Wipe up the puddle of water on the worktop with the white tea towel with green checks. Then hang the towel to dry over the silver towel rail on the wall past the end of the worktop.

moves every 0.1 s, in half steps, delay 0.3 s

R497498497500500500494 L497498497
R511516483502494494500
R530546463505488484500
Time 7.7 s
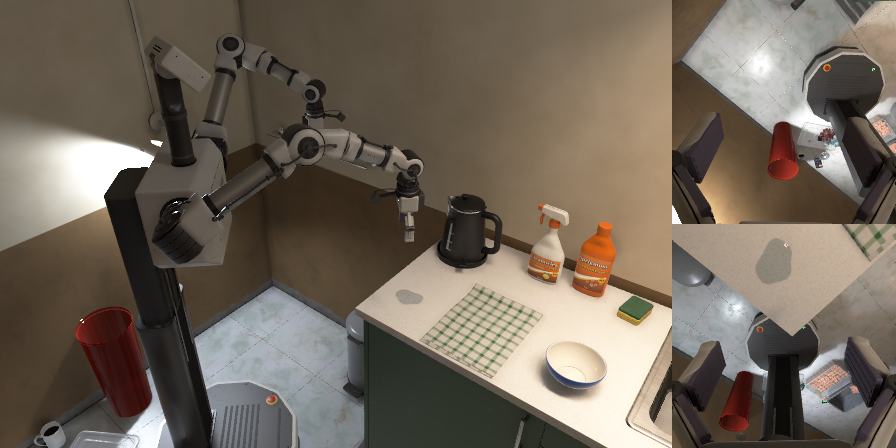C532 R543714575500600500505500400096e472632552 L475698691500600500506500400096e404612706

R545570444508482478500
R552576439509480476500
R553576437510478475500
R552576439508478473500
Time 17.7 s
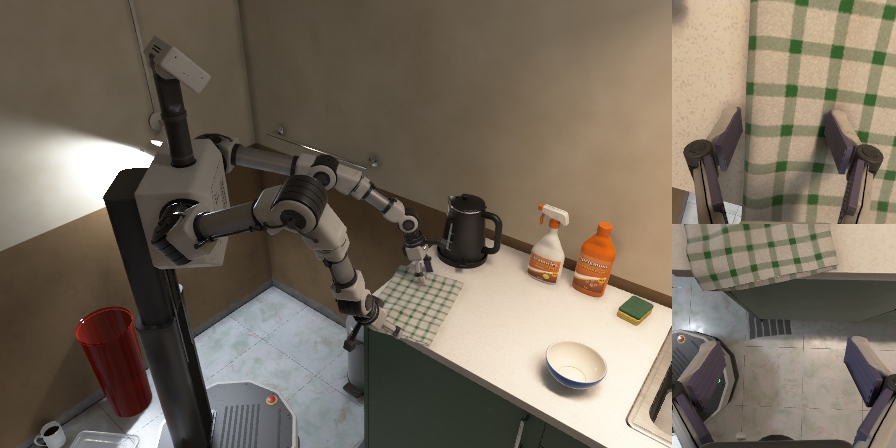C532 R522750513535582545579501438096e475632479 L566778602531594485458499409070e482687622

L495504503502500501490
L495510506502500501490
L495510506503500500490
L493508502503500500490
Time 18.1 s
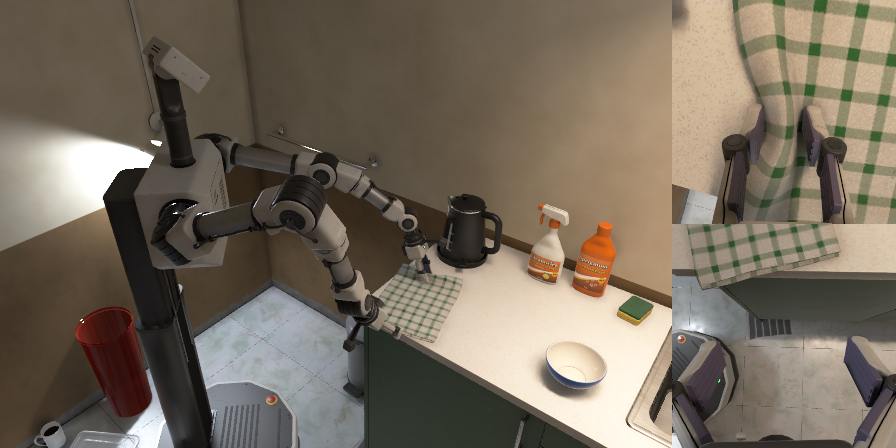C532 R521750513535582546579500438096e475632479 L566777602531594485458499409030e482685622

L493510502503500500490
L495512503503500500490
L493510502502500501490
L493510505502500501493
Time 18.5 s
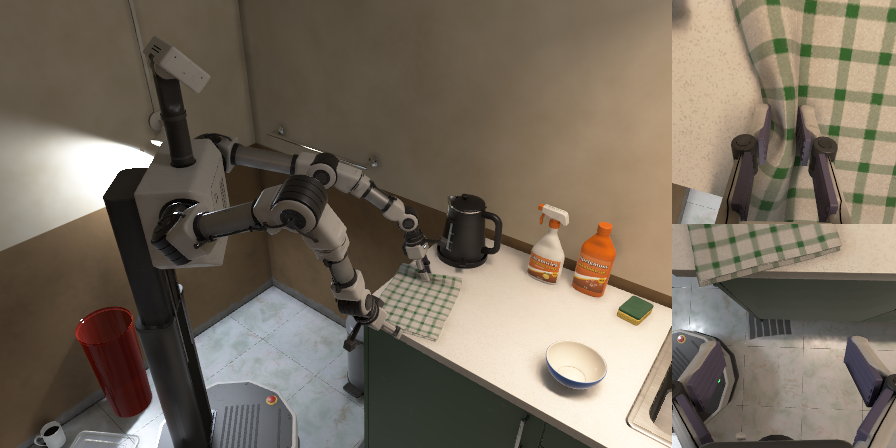C532 R522750513535582545579500438096e475632479 L566777602531594485458500409027e482686622

L493510505500500500493
L492510504501500498493
hold
L493510502
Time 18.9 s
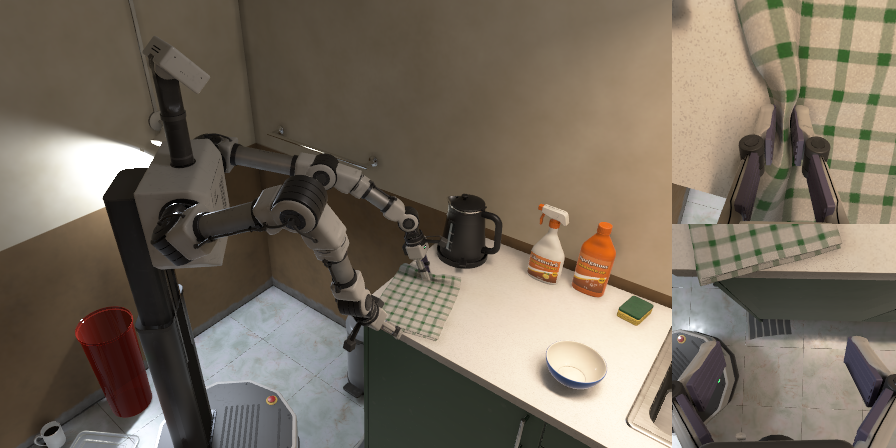C532 R522750513535582545579501438096e475632479 L566777602531594485458499409008e482686622

hold
hold
L485466506
L476422511
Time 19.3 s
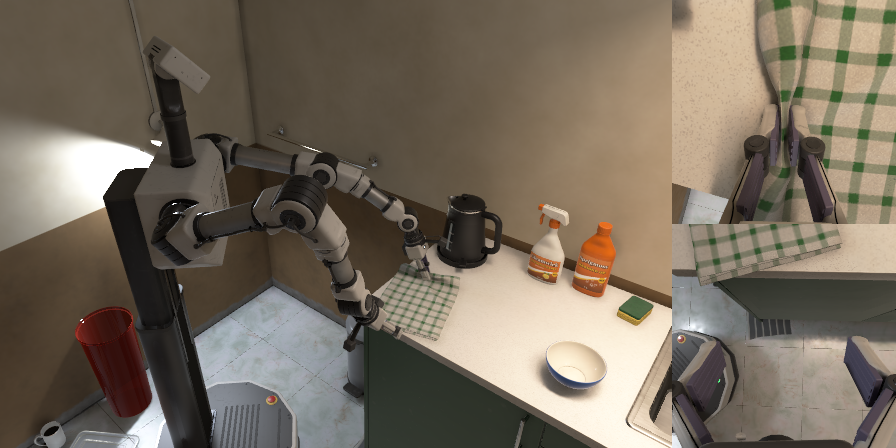C532 R522750513535582545579500438096e475632479 L566777602532594485458500409007e482685622

L474384513
L469376513
L469374516502502501500
L470376522502502504500
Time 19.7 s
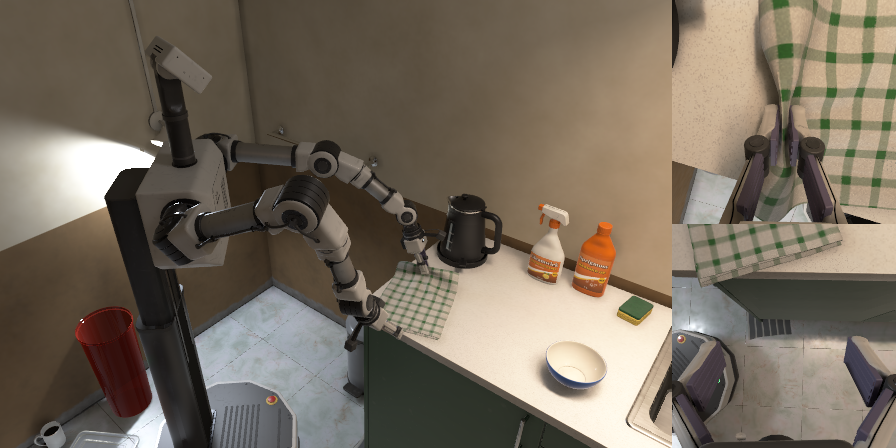C532 R522751513535582545579501438096e475632479 L565768603532594486458500409007e483674621

L472380529503504505500
L470382535505504504500
L469388539506504505500
L466392542508504506500
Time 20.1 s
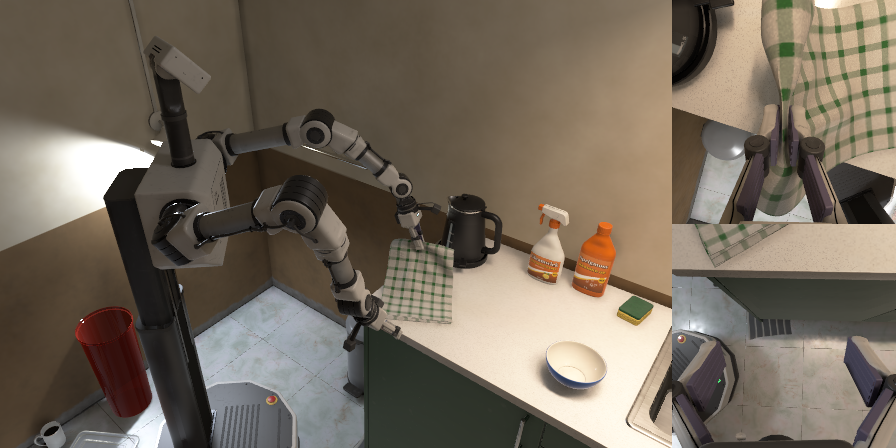C532 R522750513535582546579501438096e474632479 L559744606531594486458501409007e479649620

L465394547509506508500
L464394551511508506500
L463398555511508506500
L461400561512508507500
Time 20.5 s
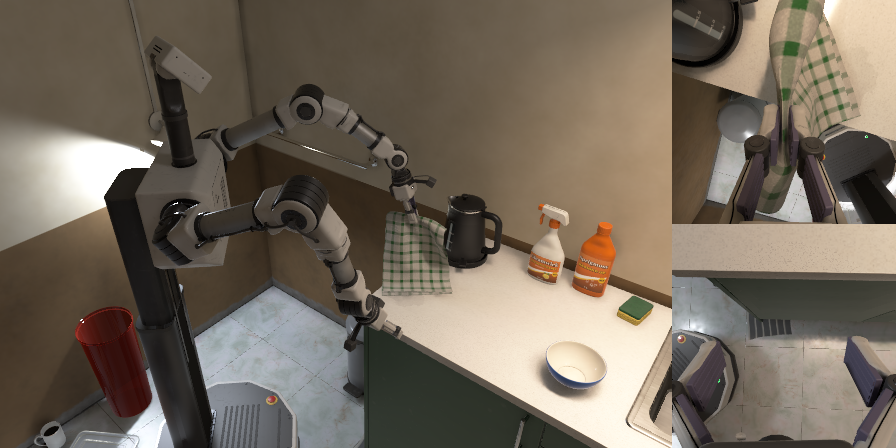C532 R522750513535582546579501438096e475632479 L554724614528595490455504411007e472630622

L461402568512508507500
L460408573511508506500
L459414577511506506500
L456420580511506506500
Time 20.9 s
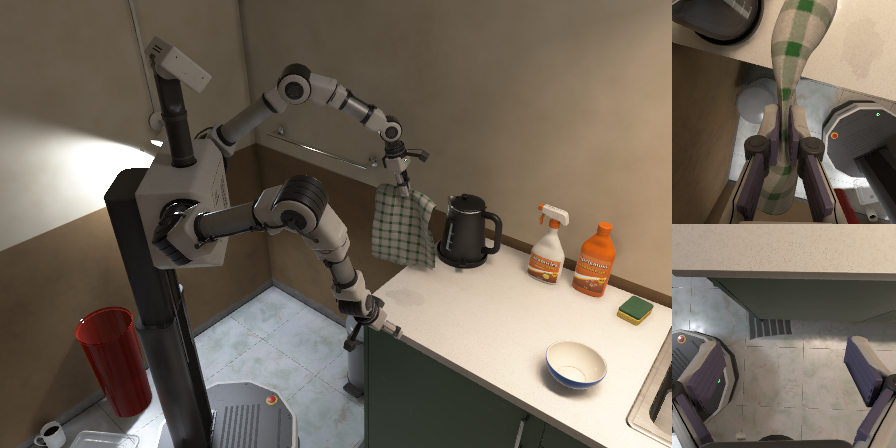C532 R522750513535582546579501438096e475632479 L547702626524597496449509414007e462613628

L454426586511506506500
L454430589511506506500
L453436593509506505500
L451440596509506505500
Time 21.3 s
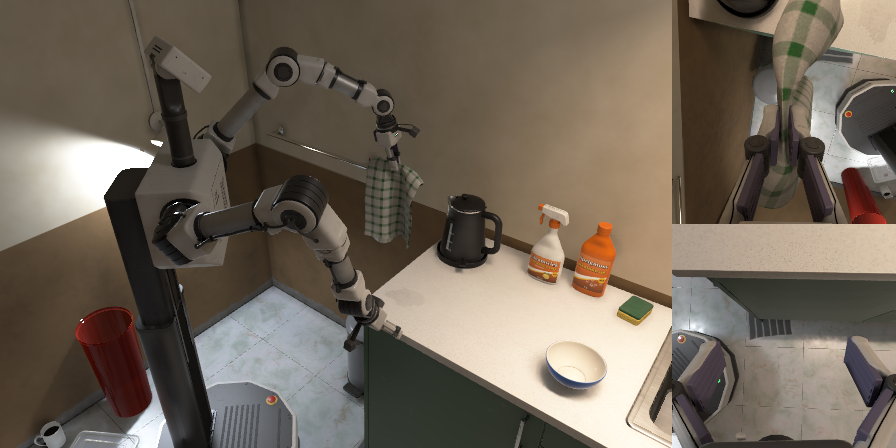C532 R522750513535582546579501438096e475632479 L540688639521598501445512417007e456606635

L448442600509506505500
L450442601509504505500
L450442601509504505500
L451444599511504506500
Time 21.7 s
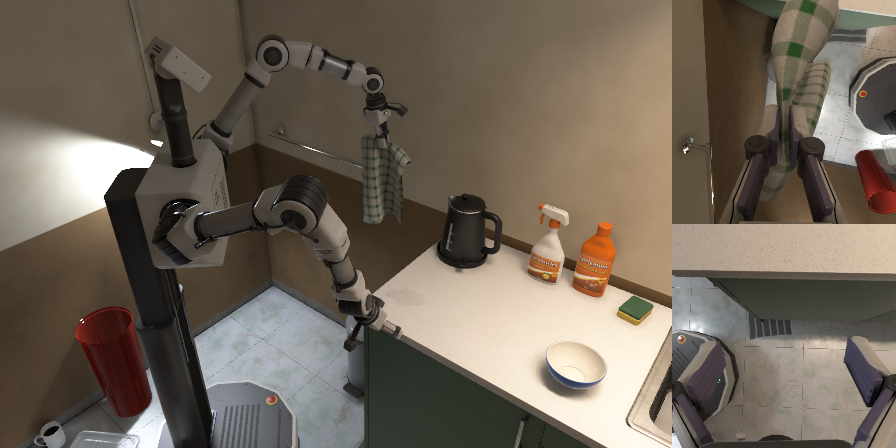C532 R522750513535582546579501438096e475632479 L532676657519598505442515420007e447599647

L450446598511506506500
L451448596509504505500
L451452594507504503500
L449456595507504503500
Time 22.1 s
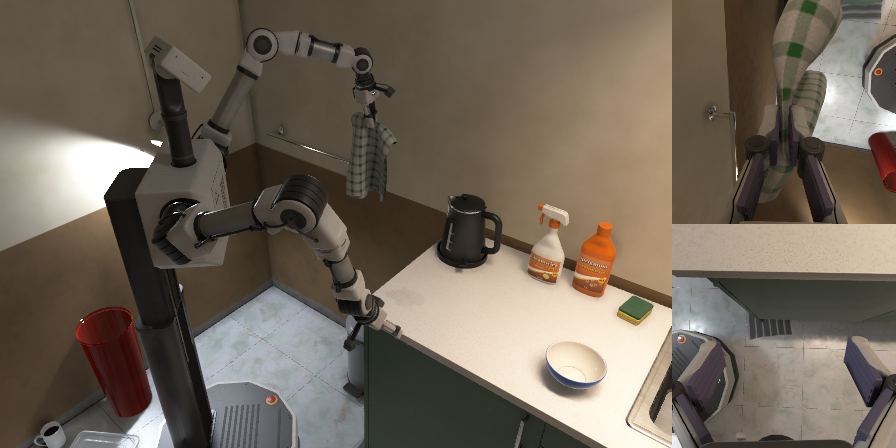C532 R522750513535582545579501438096e475632479 L523666677516598509439518423007e438596661

L446460600507504503500
L442464605
L439470608506502502500
L436478608
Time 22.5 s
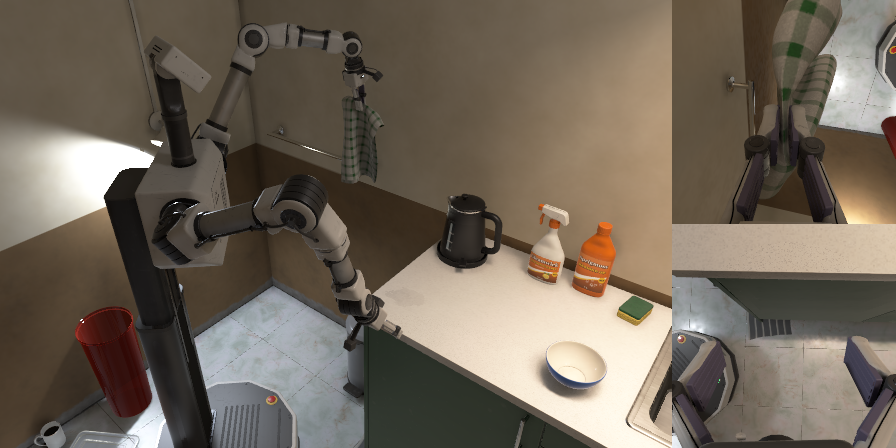C532 R522750513535582545579501438096e475632479 L515657695515598513436519426007e429596673

L439482608
L441486606503500500500
L449490605506500499500
L456492606508500496500
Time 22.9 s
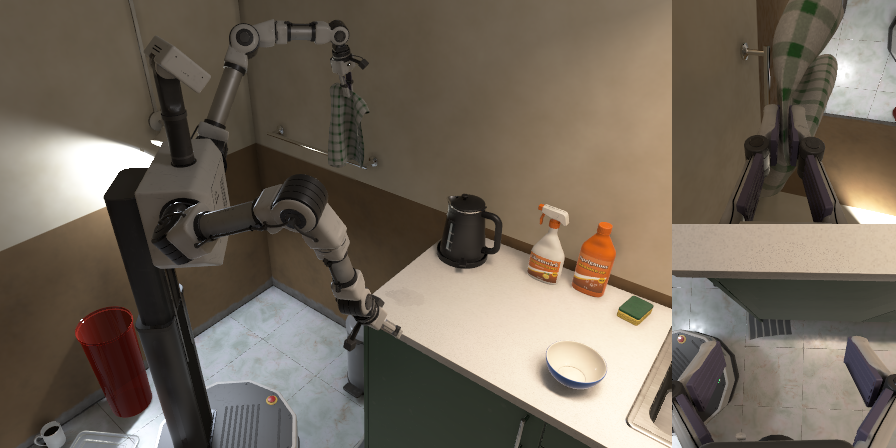C532 R522750513535582545579501438096e475632479 L504652716514598514435520427007e420599687

L468494600509498495500
L476496596511498493500
L488496595513500493500
L495498596515500491500
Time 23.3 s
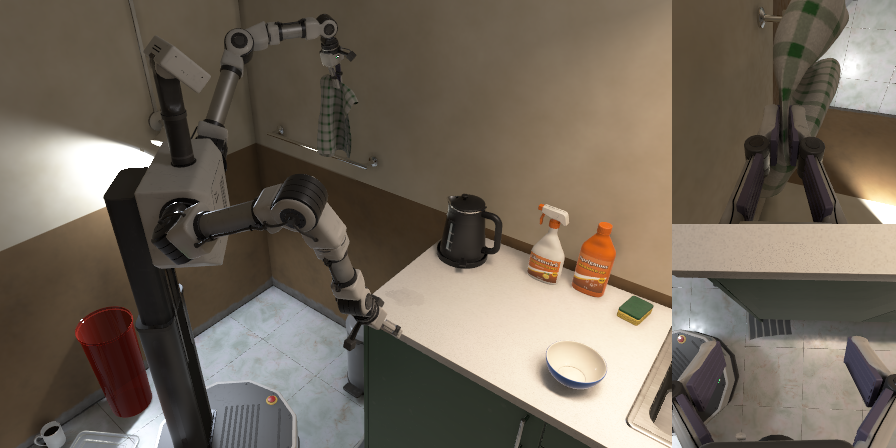C532 R522750514535582545579500438096e475632479 L495651738517597517435523428007e413606698

L498498596516500490500
L499498597514500488500
L499496597514500488500
L499498591514500488500
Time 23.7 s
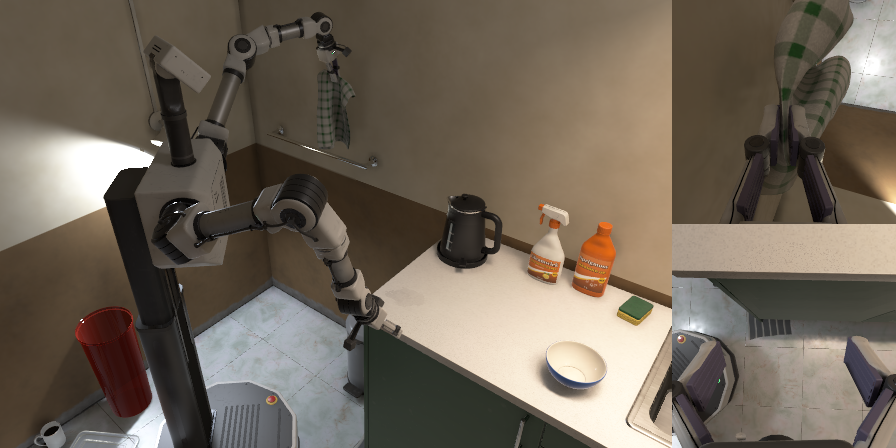C532 R522750514535582545579500438096e475632479 L494651757522595523437532429007e414612704

L497498559512500492500
L497496523
hold
hold
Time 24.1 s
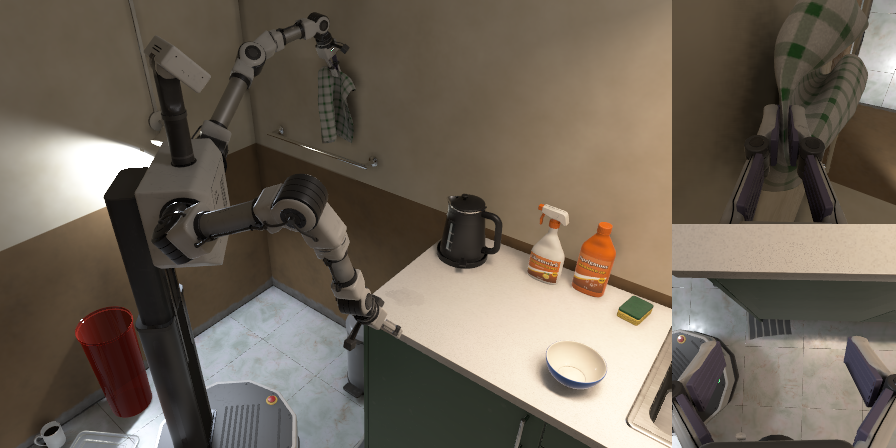C532 R522750514535582545579500438096e475632479 L494652776529591531439542432007e420619708

hold
hold
hold
hold
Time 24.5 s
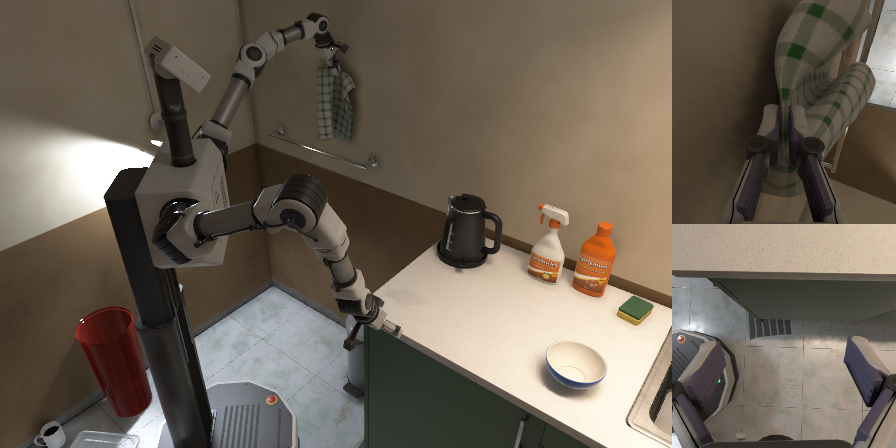C532 R522750513535582545579500438096e475632479 L494651777529590532440544433007e420620708

L497498495
hold
hold
hold
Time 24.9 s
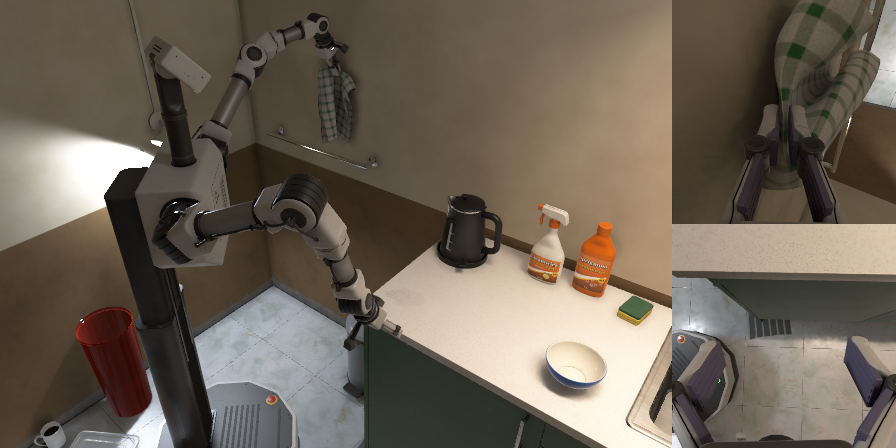C532 R522750514535582545579500438096e475632479 L495651777529590532440544433007e421620708

hold
L495498496
hold
hold
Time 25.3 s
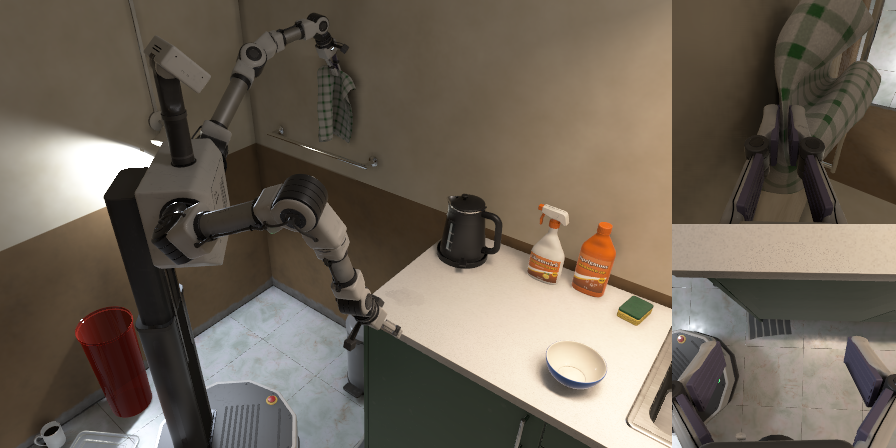C532 R522750514535582545579500438096e475632479 L495651777529590532440544433007e420620708

hold
hold
hold
hold
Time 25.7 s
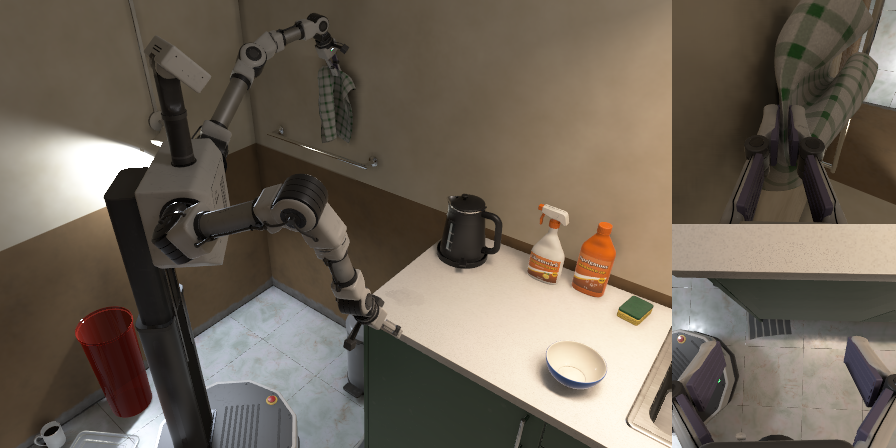C532 R522750514535582545579500438096e475632479 L494652777529590532440544433007e420620708

hold
hold
hold
hold
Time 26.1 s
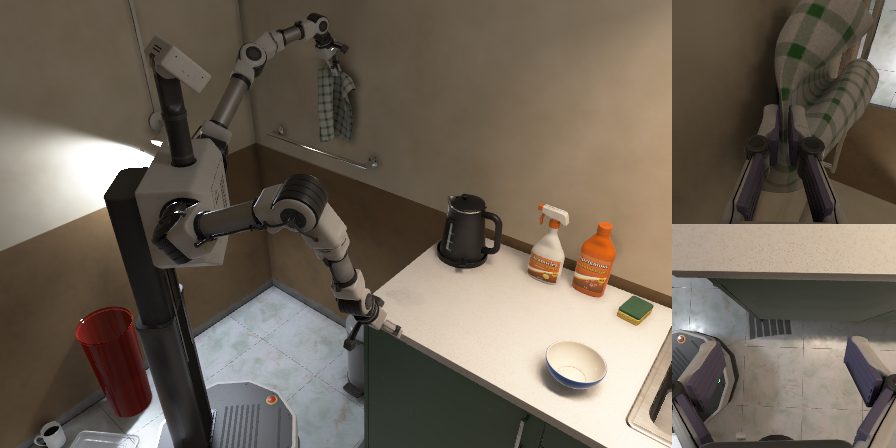C532 R522750514535582545579500438096e475632479 L495652777529590532440544433007e420620708

hold
hold
hold
hold
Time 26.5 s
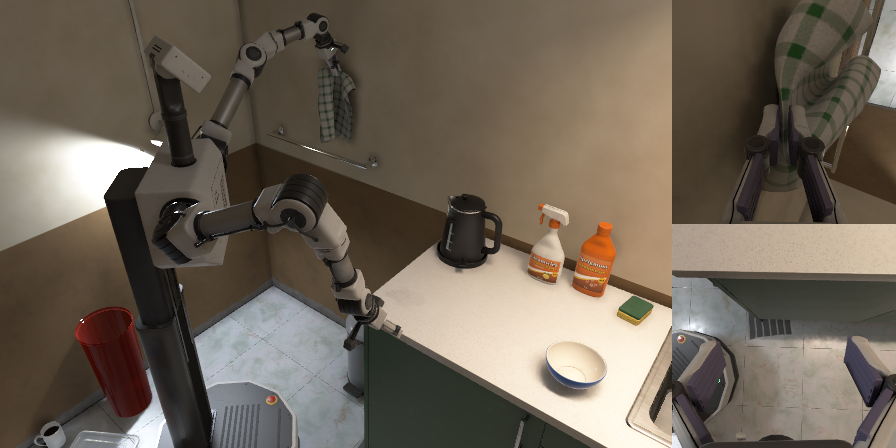C532 R522750514535582545579500438096e475632479 L495652777529590532440544433007e420620708

hold
hold
hold
hold
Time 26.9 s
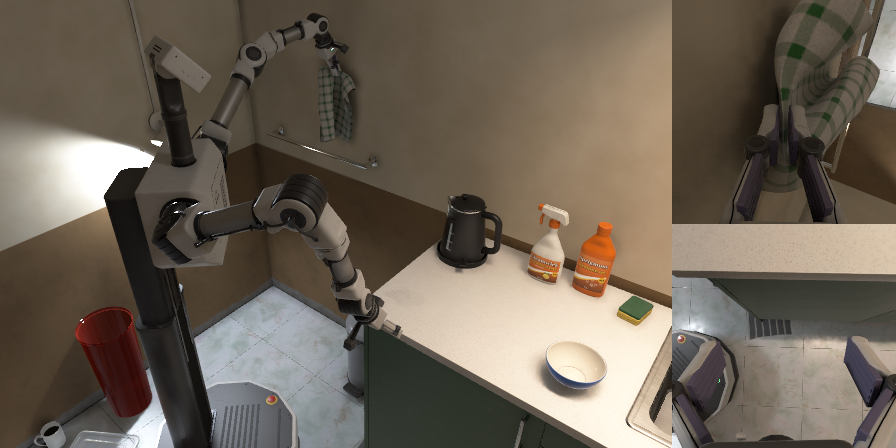C532 R522750514535582545579500438096e475632479 L495652777529590532440544433007e420620708

hold
hold
hold
hold
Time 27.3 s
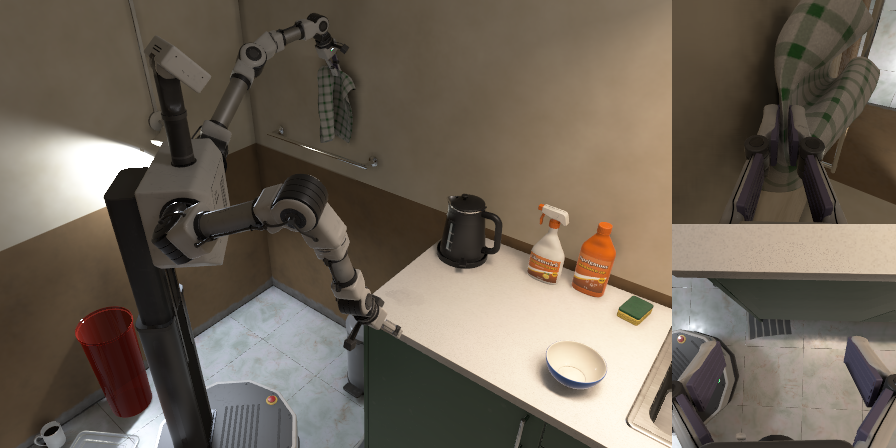C532 R522750514535582545579500438096e475632479 L495652777529590532440544433007e420620708

hold
hold
L497512497507498495500
L497530500514498488500
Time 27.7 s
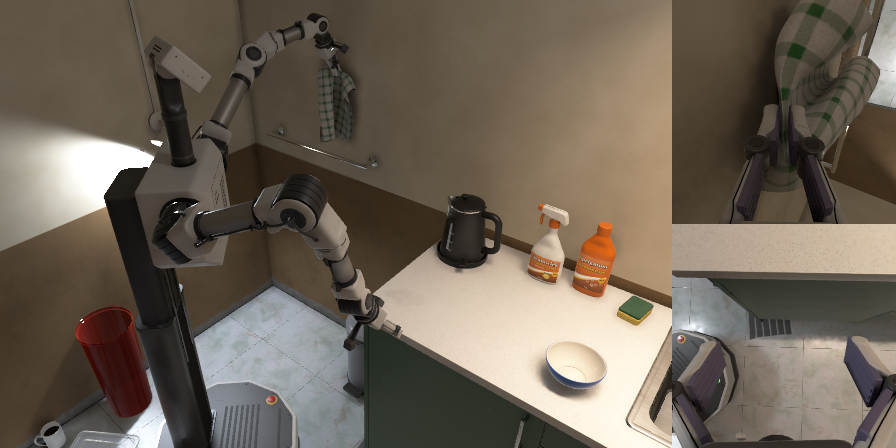C532 R522750514535582545579500438096e475632479 L495652777529590532440544433007e420620708

L499540502518500484500
L500536500517502485500
L500522497510502490500
hold
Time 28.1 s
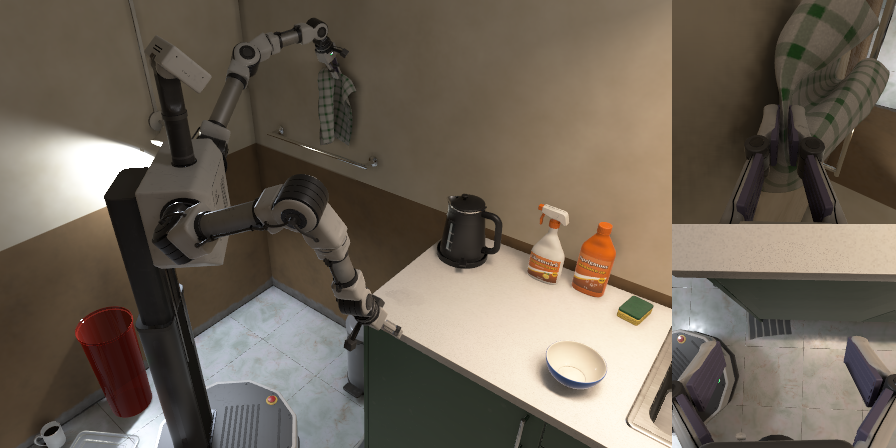C532 R522750514535582545579501438096e475632479 L495656777533587538443550435007e415620710

hold
L499496494
hold
hold
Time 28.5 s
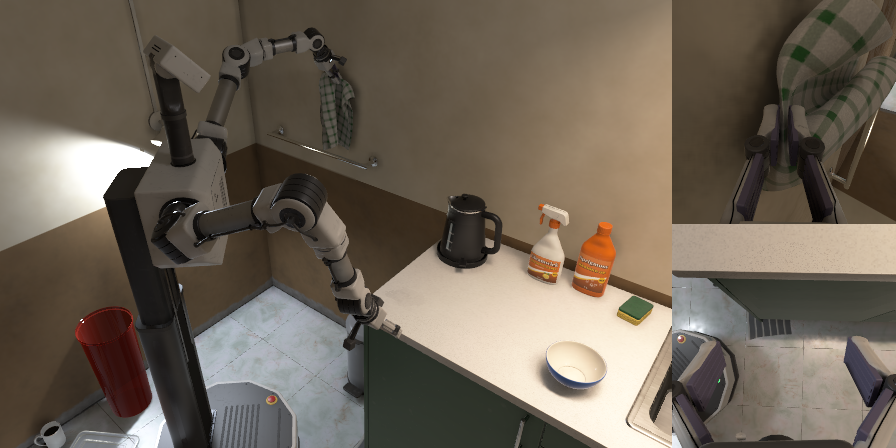C532 R522750514535582545579500438096e475633479 L495660778538582542445557439007e406623715

hold
hold
L494496495
hold
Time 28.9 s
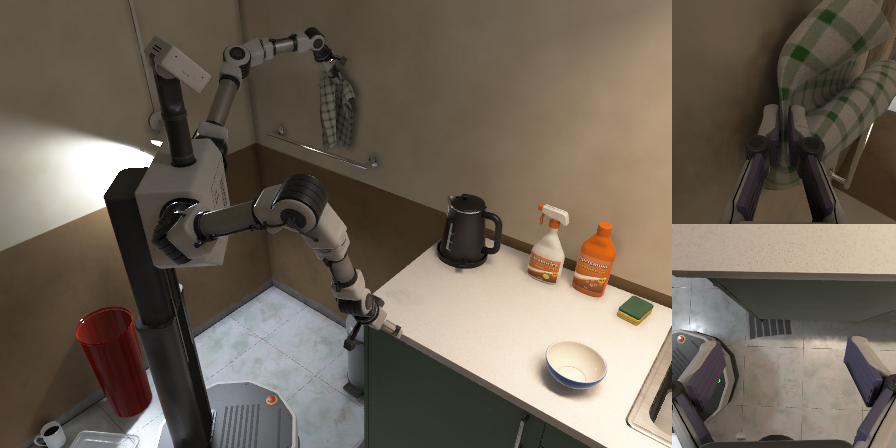C532 R522750514535582545579500438096e475632479 L495660778538582542445557439007e406623714

hold
hold
L497496497
hold
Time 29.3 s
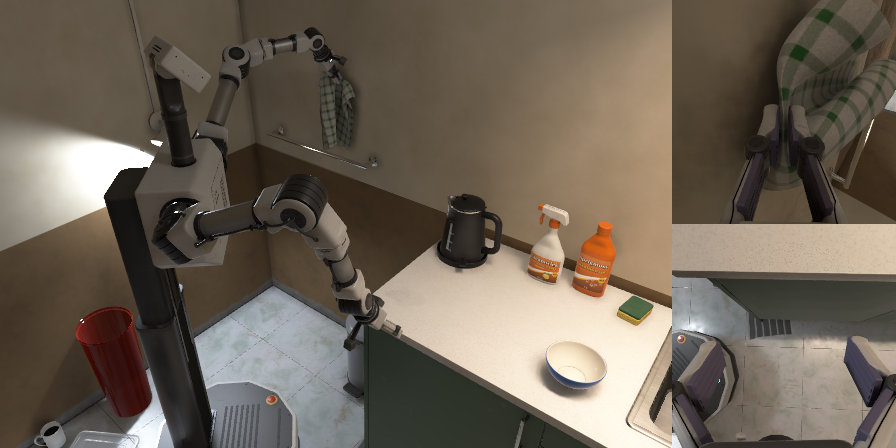C532 R522750514535582545579500438096e475632479 L495660777538582542445557439007e406623715

hold
hold
hold
hold
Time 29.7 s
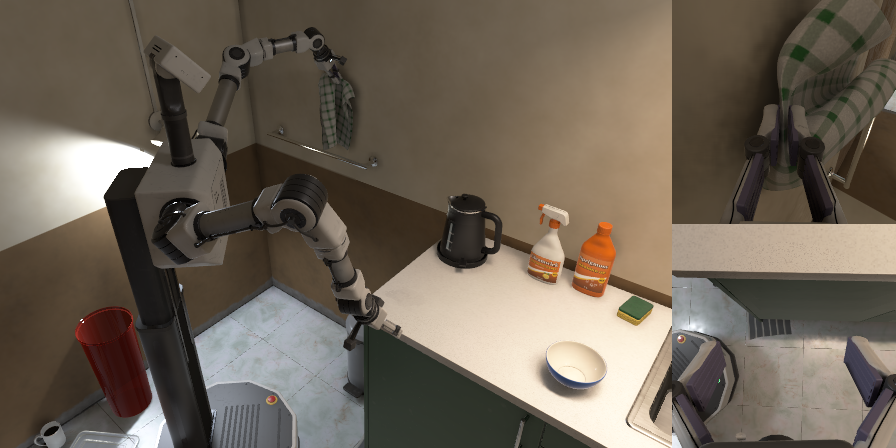C532 R522750514535582545579500438096e475632479 L495660778538582542445557439007e406623715

hold
hold
hold
hold
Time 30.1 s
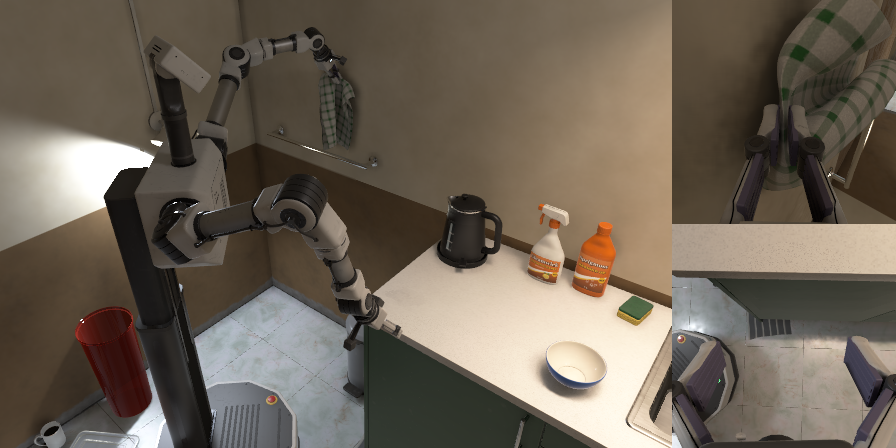C532 R522750514535582545579500438096e475632479 L495660778538582542445557439007e406623715

hold
L491522498
L488548503499500502500
L484566507497500503500
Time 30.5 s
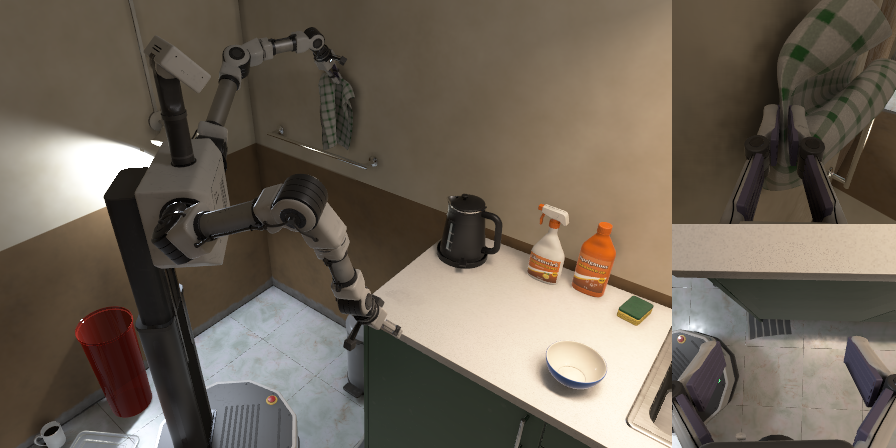C532 R522750514535582545579500438096e475632479 L495660778538582542445557439007e406623715

L480566512495500503500
L477568512493500505500
L474568513492500507500
L474568513494500508500
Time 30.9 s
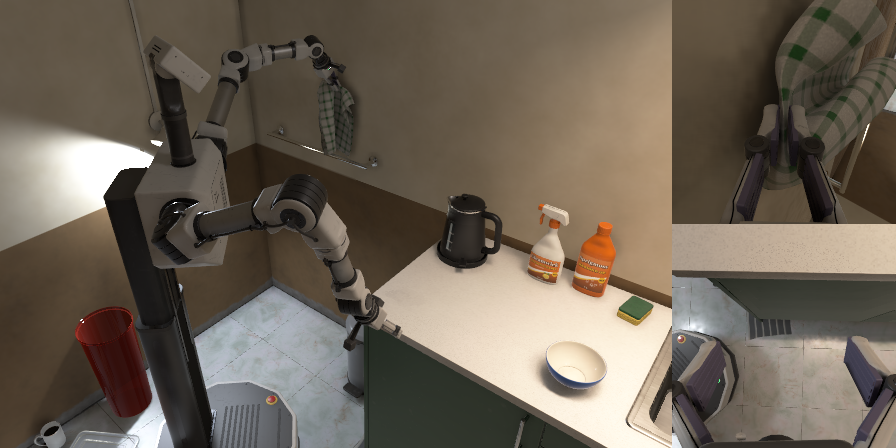C532 R522750514535582545579500438096e475632479 L493669779537583541444555438007e404627718

L473568514494500508500
L474568513491500508500
L476568511491500508500
L479572507491498508500
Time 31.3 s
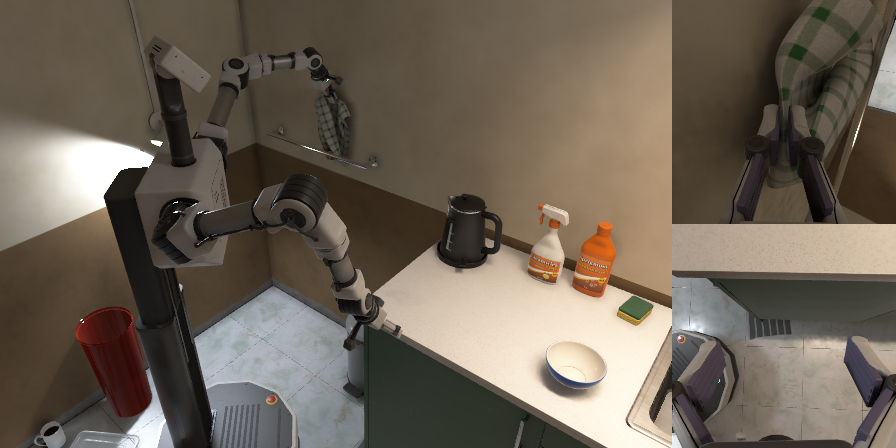C532 R522750514535582545579500438096e475633479 L489685783533587536442549435007e402637723

L483578502490500510500
L487580497490500510500
L491580495490500510500
L491582492490500510500
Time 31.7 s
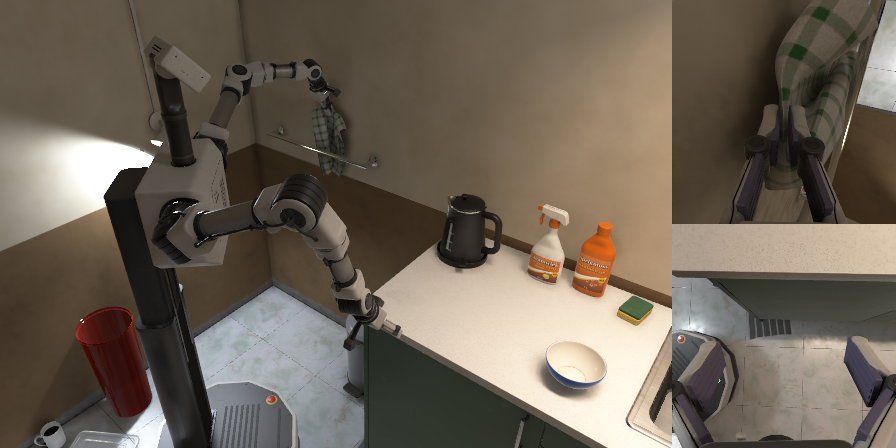C532 R522750514535582545579500438096e475633479 L485698785528591531440542432007e404641724

L491582492488500511500
L491582492488500511500
L492576491490500510500
L493548492
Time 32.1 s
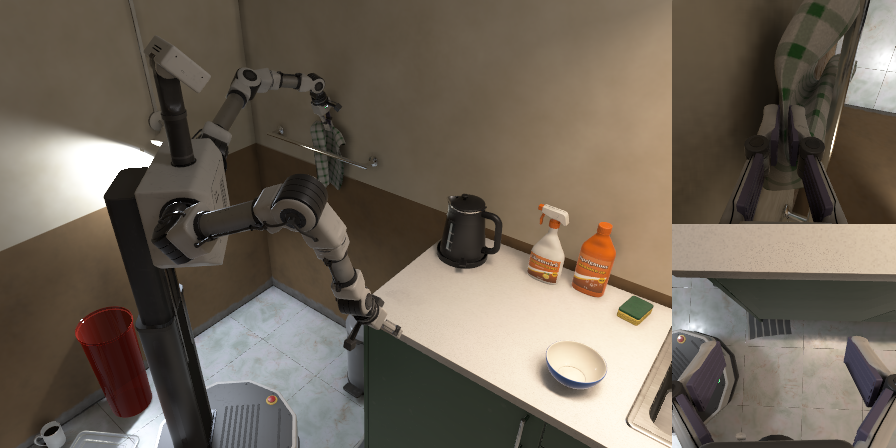C532 R522750514535582545579500438096e475633479 L484715785522595524437532430007e410646724

hold
L495496496500500500500
L494494495
hold
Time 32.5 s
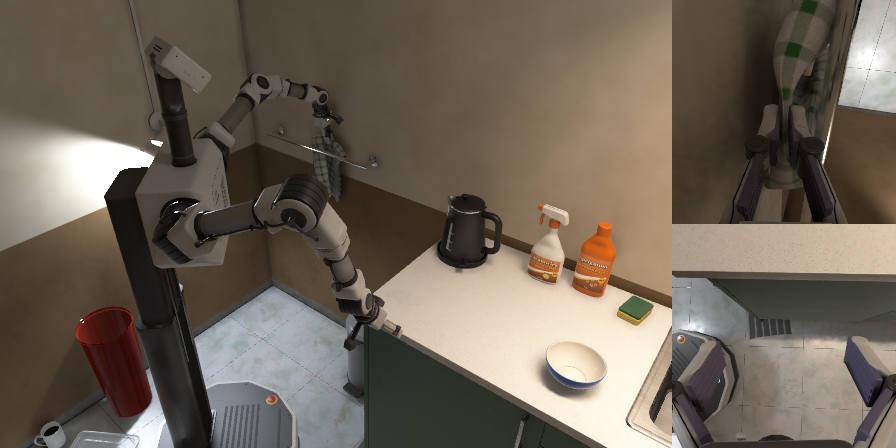C532 R522750514535582545579500438096e475632479 L484729785516597518435525428007e419650723

hold
hold
hold
hold
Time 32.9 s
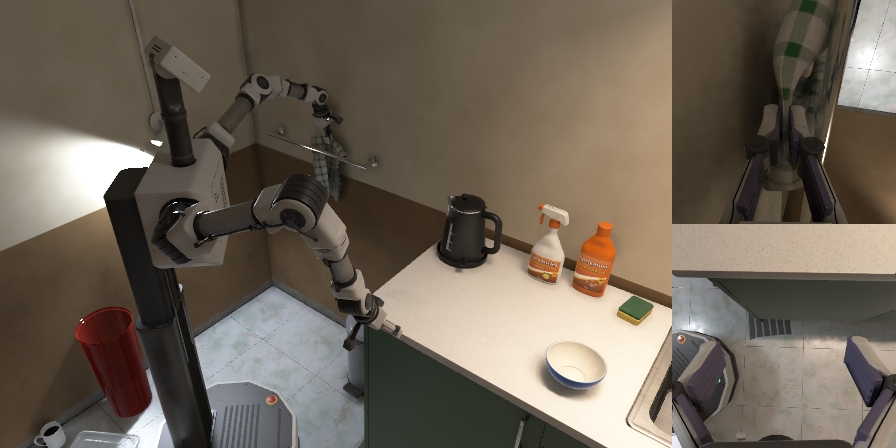C532 R522750514535582545579500438096e475632479 L483728784516597518435524428007e419650723

hold
hold
hold
hold
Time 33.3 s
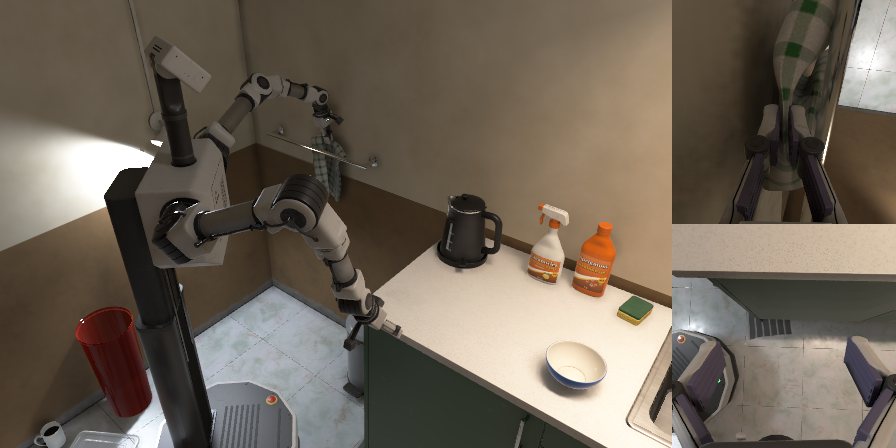C532 R522750514535582545579500438096e475632479 L483728784516597518435524428007e419650723

hold
hold
hold
hold
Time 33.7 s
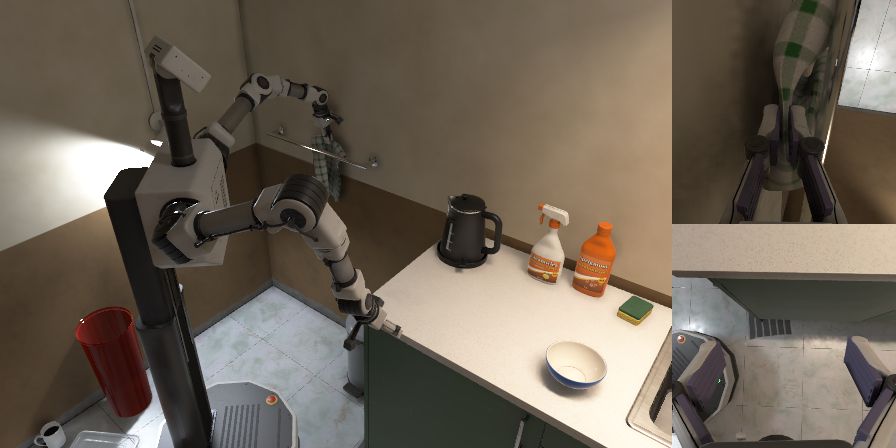C532 R522750514535582545579500438096e475632479 L483728784516597518435524428007e419650723

hold
hold
hold
hold
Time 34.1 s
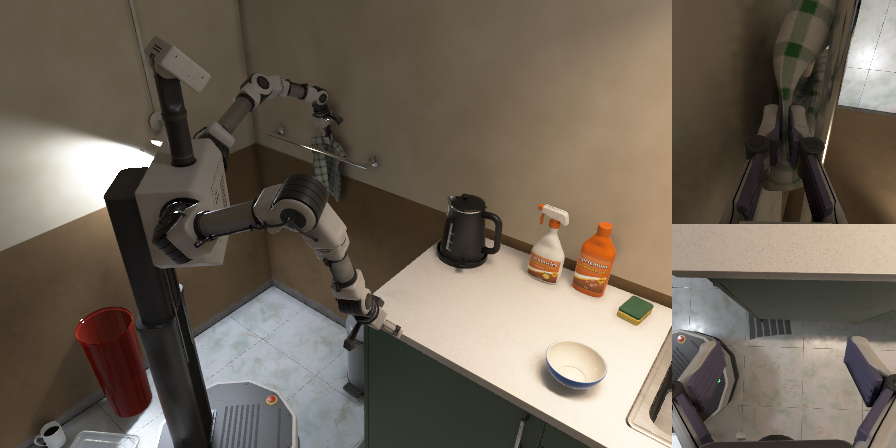C532 R522750514535582545579500438096e475632479 L483728784516597518435524428007e419650723

hold
L476494473491500508500
L456492449482500516500
L445498438478500518500
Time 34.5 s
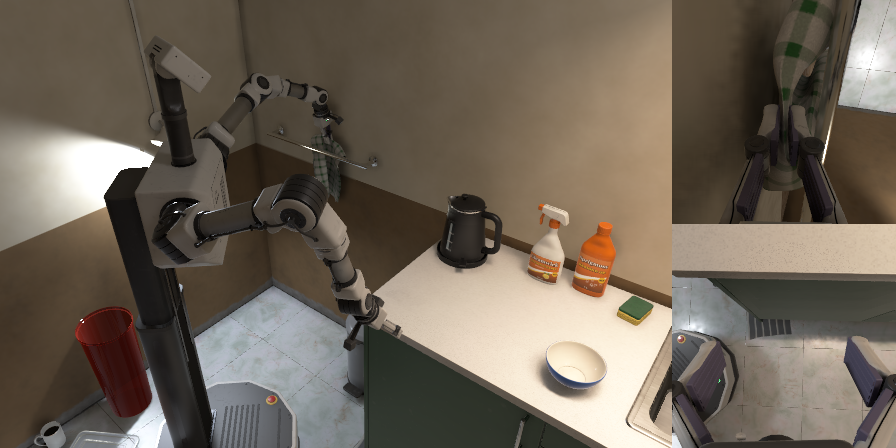C532 R522750514535582545579500438096e475632479 L483728784516597518435524428007e419650723

L444508439481500518500
L448526443484500513500
L455540451488500511500
L468552464491500508500
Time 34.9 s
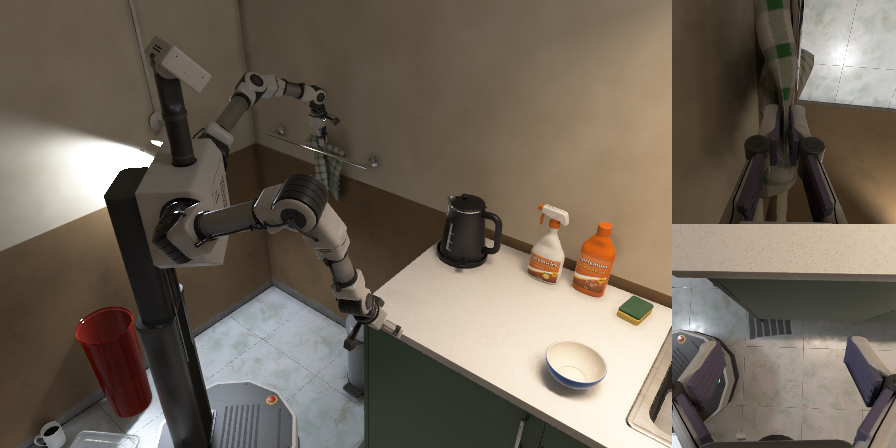C532 R522750514535582545579500438096e475632479 L476729776507599508434511426007e414650725

L478556477
L490560487496500502500
L497558495
L500550503499500502500
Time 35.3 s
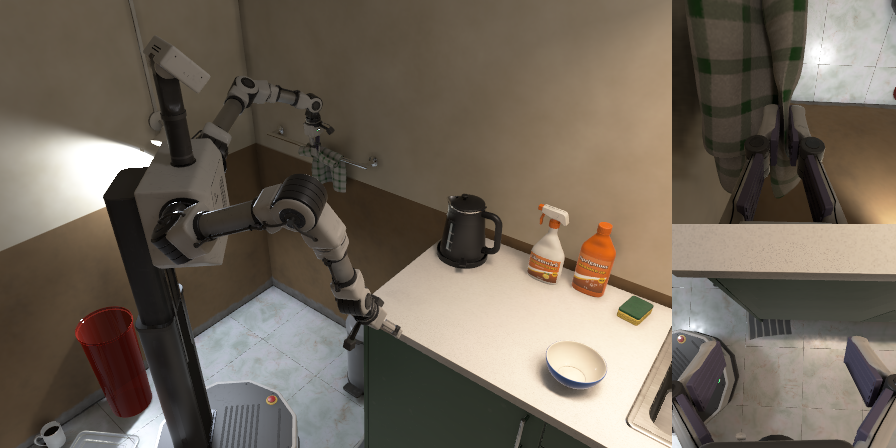C532 R522750514535582545579500438096e475633479 L469739768501600501433501426007e407655727

L503542505
L507536508
L507530508
L503516503
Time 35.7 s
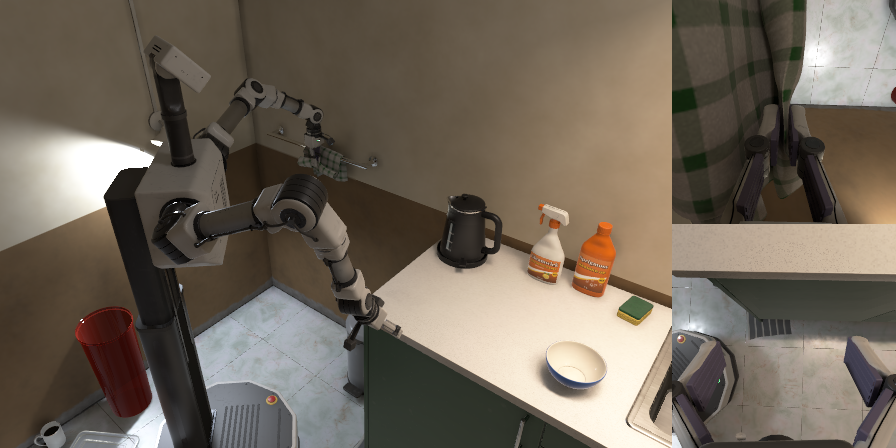C532 R522750514535582545579500438096e475633479 L469749769500600500433499426007e413656726

L498504499
L497498497501500498500
L495496496
hold
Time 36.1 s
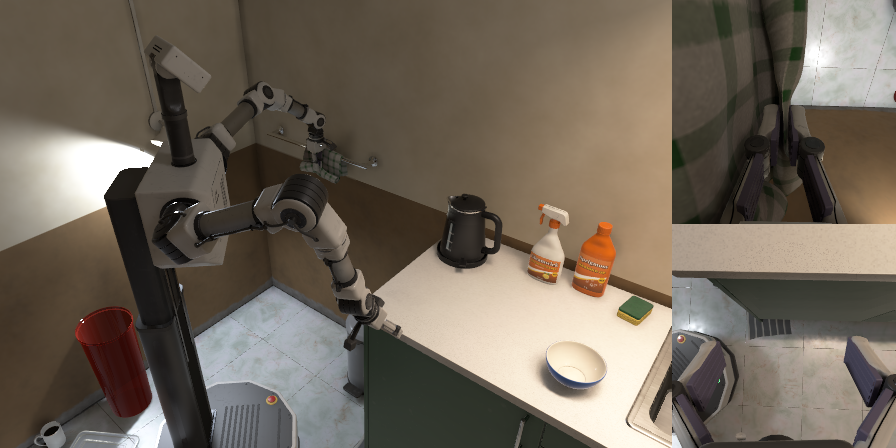C532 R522750514535582545579500438096e475632479 L471754770499600500433499426007e421658724

hold
hold
hold
hold
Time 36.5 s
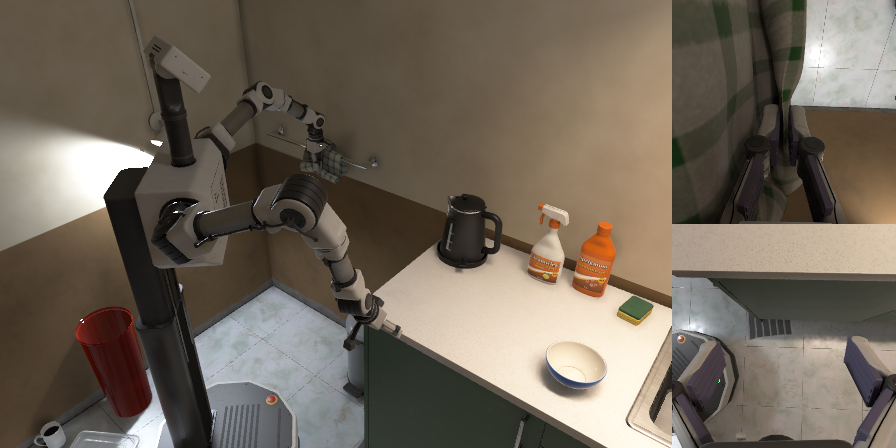C532 R522750514535582545579500438096e475632479 L471754770500600500433500426007e421658724

hold
hold
hold
hold
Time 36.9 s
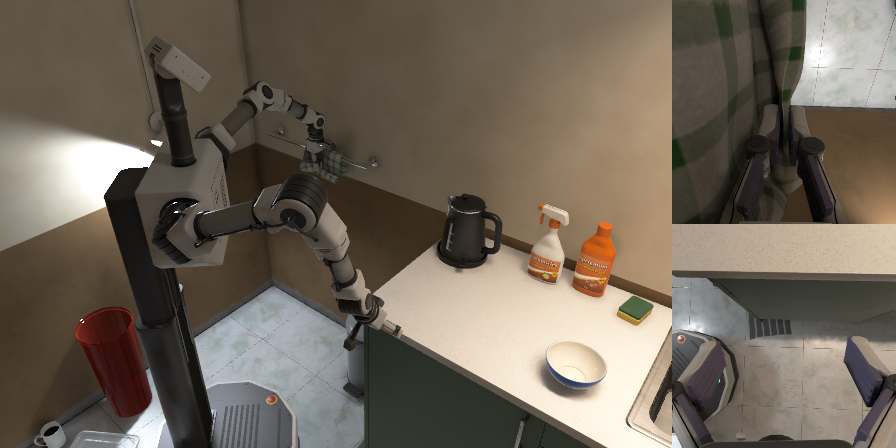C532 R522750514535582545579500438096e475632479 L471754770500600500433500426007e421658724

hold
hold
hold
hold
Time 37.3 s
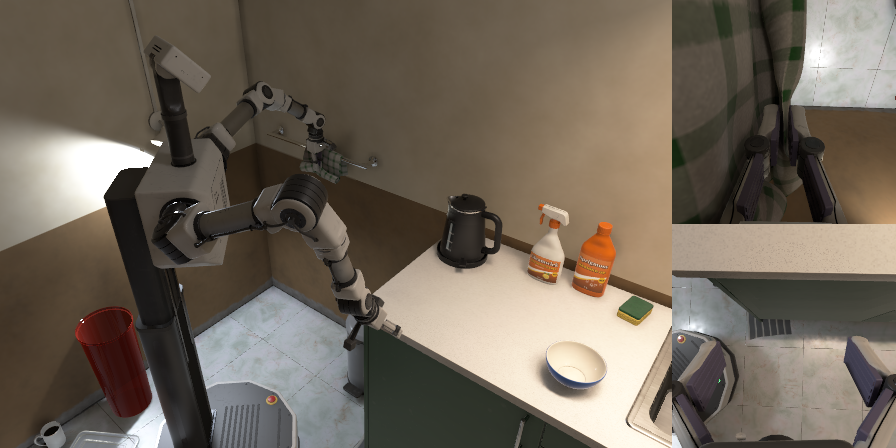C532 R522750514535582545579500438096e475632479 L471754770500600500433500426007e421658724

hold
hold
L497484497
L497474497
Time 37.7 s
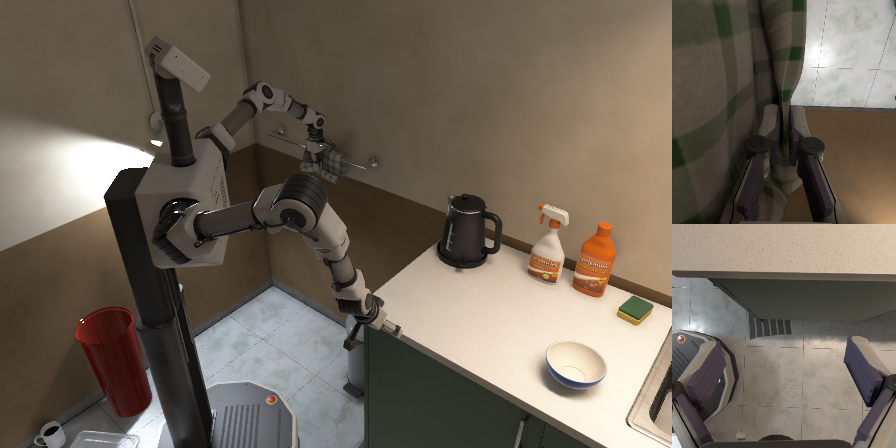C532 R522750514535582545579500438096e475632479 L471754770500600500433500426007e421658724

L495476496
hold
L497494495
hold
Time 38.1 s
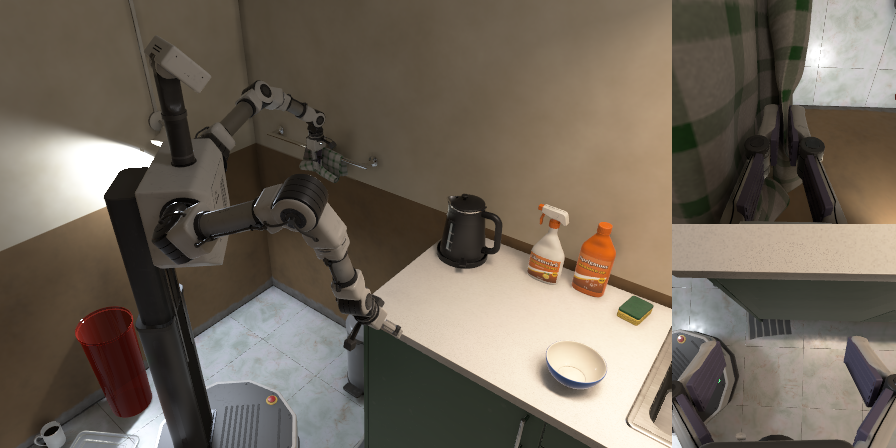C532 R522750514535582545579500438096e475632479 L471752770500600500433500426007e420657725

hold
hold
hold
L498494496
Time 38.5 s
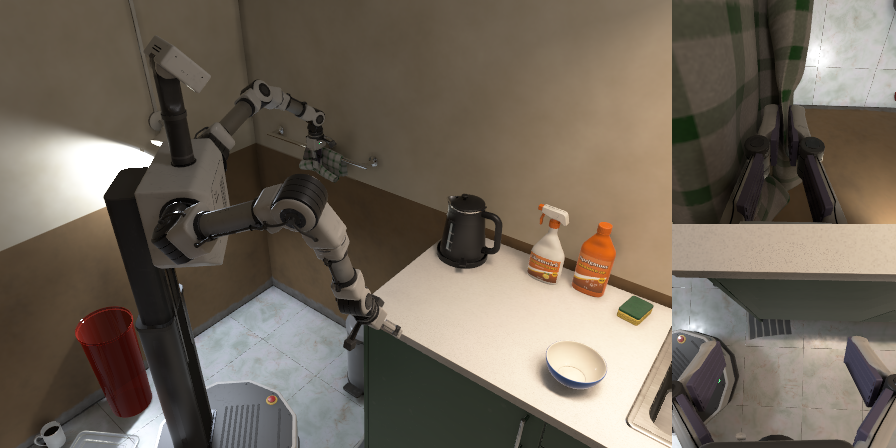C532 R522750514535582545579500438096e475632479 L471751770500600500433500426007e419657725

hold
hold
hold
hold
